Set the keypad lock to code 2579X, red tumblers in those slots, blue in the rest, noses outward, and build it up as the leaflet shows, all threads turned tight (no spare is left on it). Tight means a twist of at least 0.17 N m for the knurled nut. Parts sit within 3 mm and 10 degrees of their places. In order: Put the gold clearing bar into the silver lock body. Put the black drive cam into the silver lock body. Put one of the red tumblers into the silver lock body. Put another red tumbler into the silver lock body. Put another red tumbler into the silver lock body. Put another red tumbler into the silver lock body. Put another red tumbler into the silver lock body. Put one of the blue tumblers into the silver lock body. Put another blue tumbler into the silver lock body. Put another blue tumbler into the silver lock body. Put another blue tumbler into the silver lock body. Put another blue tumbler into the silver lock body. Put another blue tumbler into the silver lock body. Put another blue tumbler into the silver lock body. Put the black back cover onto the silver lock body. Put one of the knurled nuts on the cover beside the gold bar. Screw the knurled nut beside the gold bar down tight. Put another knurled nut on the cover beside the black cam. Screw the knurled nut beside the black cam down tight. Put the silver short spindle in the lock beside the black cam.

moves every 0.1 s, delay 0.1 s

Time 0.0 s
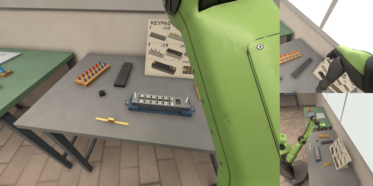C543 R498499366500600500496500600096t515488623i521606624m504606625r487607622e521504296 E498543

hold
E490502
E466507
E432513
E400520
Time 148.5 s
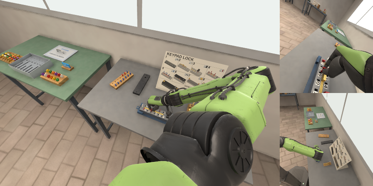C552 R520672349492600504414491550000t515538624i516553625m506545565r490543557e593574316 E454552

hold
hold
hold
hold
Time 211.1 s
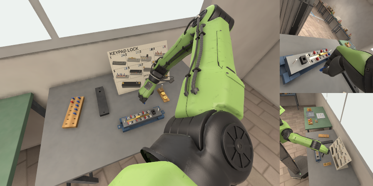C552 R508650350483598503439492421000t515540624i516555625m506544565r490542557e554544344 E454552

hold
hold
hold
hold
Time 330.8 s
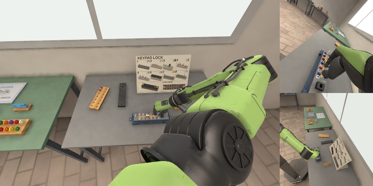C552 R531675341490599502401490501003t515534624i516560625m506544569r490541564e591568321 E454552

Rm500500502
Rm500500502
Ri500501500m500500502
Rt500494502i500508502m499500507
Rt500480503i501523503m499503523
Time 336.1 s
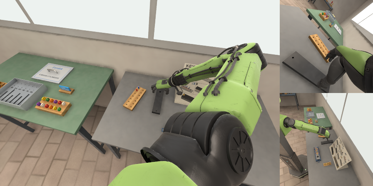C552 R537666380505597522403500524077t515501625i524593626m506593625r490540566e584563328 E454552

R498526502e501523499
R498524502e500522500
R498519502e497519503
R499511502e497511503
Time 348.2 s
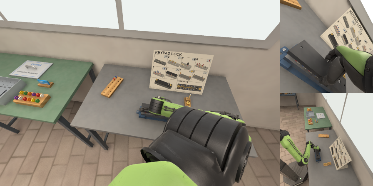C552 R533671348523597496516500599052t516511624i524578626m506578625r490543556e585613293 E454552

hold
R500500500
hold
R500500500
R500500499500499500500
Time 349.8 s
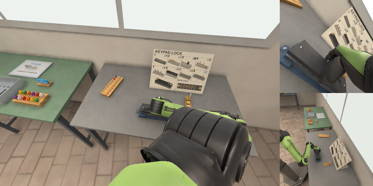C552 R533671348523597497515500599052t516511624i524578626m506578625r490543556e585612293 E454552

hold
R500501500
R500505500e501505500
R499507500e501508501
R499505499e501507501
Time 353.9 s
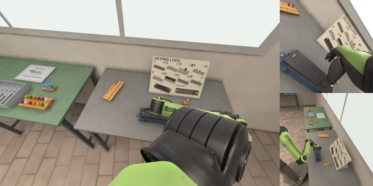C552 R533671349522597498513499599073t515503625i523590626m506590625r490540566e586611294 E454552

R507507540507487502500t500510500i500489500m500489500
R509508541506485502500t500510500i500496500m500495500
R511507538506484502500t500502500i500495500m500496500
R514507533504484502500t500503500i500496500
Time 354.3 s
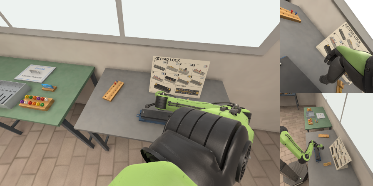C552 R536674365519598510496491599045t515517625i523577626m506575626r490540566e588604300 E454552

R517508529503484502500i500497499
R519509524502485502500t501510499i500495499m500495499r500500498
R521509519500485502500t500502500i501500500m500499500r501500500
R523510512499485502500t500499500i500501500m500501500r500500501
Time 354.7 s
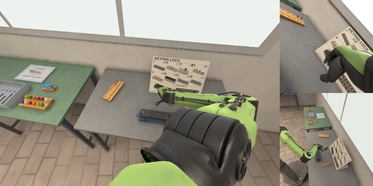C552 R542678378514597518474486596037t515521624i523572625m506573625r490540566e592595305 E454552

R525511507498485501500r500500501
R529512501497485501500
R532512496496486501500
R535511490495486501500
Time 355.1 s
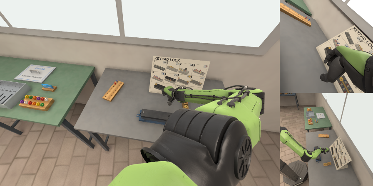C552 R553683381508598518454488588038t515520624i523573625m506573625r490540566e594589308 E454552

R538509485494487502500
R540507480493488502500
R541506476493488501500
R541504473493489501500
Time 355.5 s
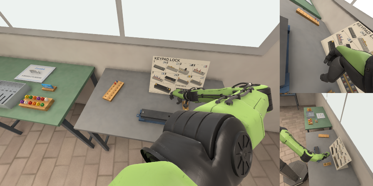C552 R569687375503599511438494578038t515520624i523573625m506574625r490540566e596585307 E454552

R539501472493491502500
R531499476494493501500
R522498482496495501500
R511498491
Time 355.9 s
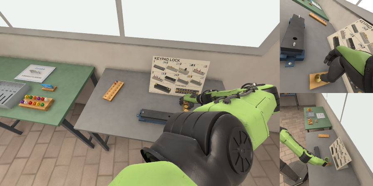C552 R585688364501600502428499569038t515520624i523573625m506574625r490540566e598583305 E454552

R503499497499499500500
hold
R499500500
hold
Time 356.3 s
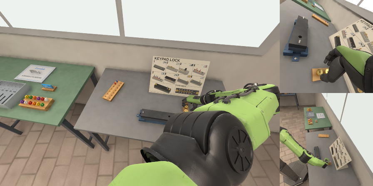C552 R588687362500600500426500567038t515520624i523573625m506574625r490540566e598582305 E454552

hold
R500501499
hold
hold
R500500500
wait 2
R500502500e500502500
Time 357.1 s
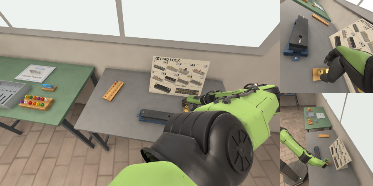C552 R588688362500600500426500568038t515520624i523573625m506574625r490540566e598583304 E454552

R500509500e500509500
R500517500500501500500e500517500
R500522500e500521499
R500521501e500521501
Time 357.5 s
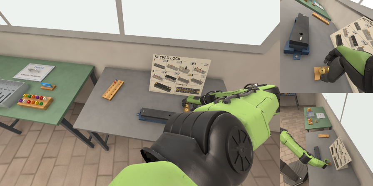C552 R588688361500600500427500568038t515520624i523573625m506574625r490540566e598581304 E454552

R499515501e500516501
Re500507501
hold
R500499499
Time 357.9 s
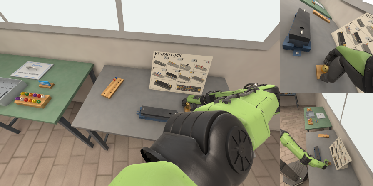C552 R588688362500600500427500568038t515520624i523573625m506574625r490540566e598583304 E454552

hold
hold
Rt500506500i500496500m500495500
hold
Rt500505500i500496500m500495500
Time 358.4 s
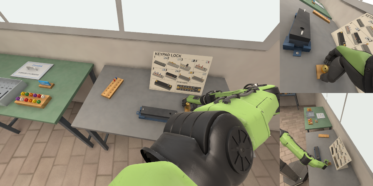C552 R588688362500600500427500568036t515522624i523572625m506572625r490540566e598583304 E454552

Rt500505500i500496500m500495500
Rt500504500i500496500m500495500
Rt500504500i500496500m500495500
Rt500504500i500496500m500495500
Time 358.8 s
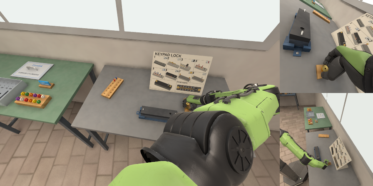C552 R588688362500600500427500568023t515528625i523567625m506565625r490540566e598583304 E454552

Rt500502500i500496500m500495500
Rt500502499i500501500m500499499
Rt500509497i500498499m500497498r500500499
Rt501516495i499495498m500495497r500500497
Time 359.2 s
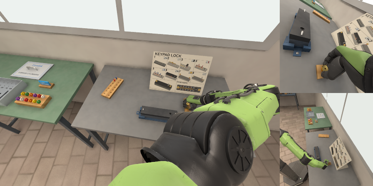C552 R588688362500600500427500568019t515529625i524565625m506562625r490540566e598583304 E454552

Rt501517495i499492498m500492497
Rr500500497
Rr500500497
Rr500500497
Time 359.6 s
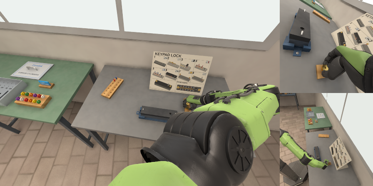C552 R588688362500600500427500568016t515532624i524565625m507562625r490540562e598583304 E454552

Rr500500497
hold
Rt502515495r500501497
R500494500e500494501
R500485500e500486501
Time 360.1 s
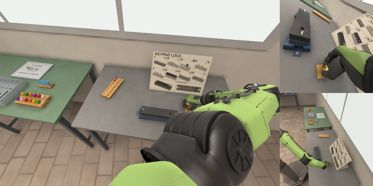C552 R588688362500600500427500568016t515532624i524564625m507562625r490541558e598583304 E454552

R499477499r500501499e500478501
R499474498e500475501
R499475499500500500500e500475501
R500479499i499492497r500501499e500480500
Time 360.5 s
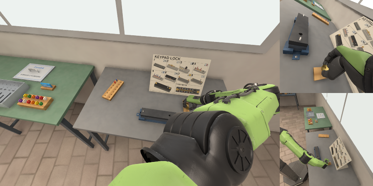C552 R588687362500600500427500568016t516532624i524565625m507562625r490542556e598582305 E454552

R500488499
hold
hold
hold
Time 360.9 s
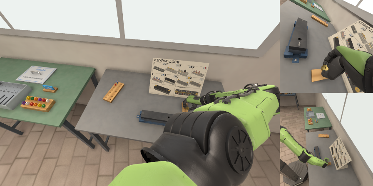C552 R588688361500600500427500568016t516532624i524564625m507562625r490543556e598583304 E454552

hold
R498499501
R489499504
R478498508500499499500
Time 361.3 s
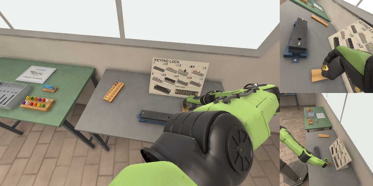C552 R588688361500600500427500568016t516532624i524564625m507562625r490543556e598582304 E454552

R464497510
R452495509500499499500
R446495503
R445494496501499499500
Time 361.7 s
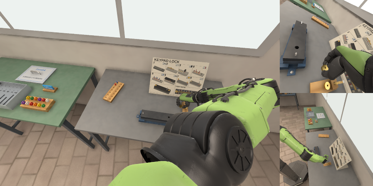C552 R577686365501600500426501567016t516532624i524564625m507562625r490543556e597579309 E454552

R447494489501499500500
R449493484
R451492480
R454491477499500501500
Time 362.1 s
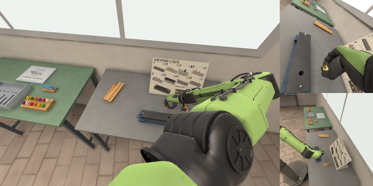C552 R552684361502600501425501567016t516532624i524564625m507562625r490543556e595577312 E454552

R463491478499500502500
R474493483
R487496490
R496499496
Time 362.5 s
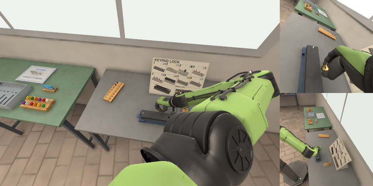C552 R537681353501600500425500567016t516532624i524564625m507562625r490543556e595576313 E454552

hold
hold
B500500501
B499500511
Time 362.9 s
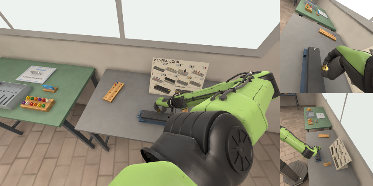C552 R535680351500600500425500567016t516532624i524564625m507562625r490543556e595576313 E454552

B498500528
R499499500 B497500547
B496500558
B495500560
